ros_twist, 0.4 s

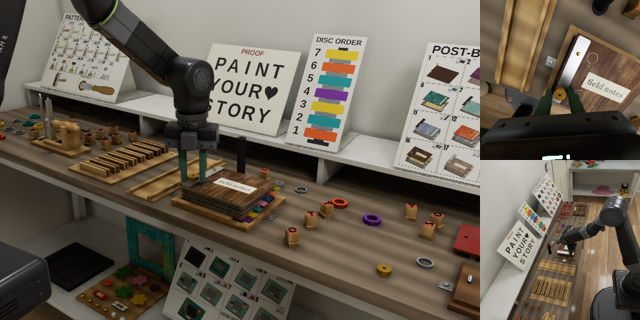R 499 -209 66, 0 0 -100, 38 -92 0, 31. Base. Camera -243 -716 462, 82 43 -37, 47 -88 2

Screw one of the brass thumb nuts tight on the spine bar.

twist: {linear: {x: 0.000, y: 0.000, z: 0.000}, angular: {x: 0.00, y: 0.01, z: 2.19}}
gripper: {position: 0.031}
cmd_vel: {linear: {x: 0.000, y: 0.000}, angular: {z: 0.000}}
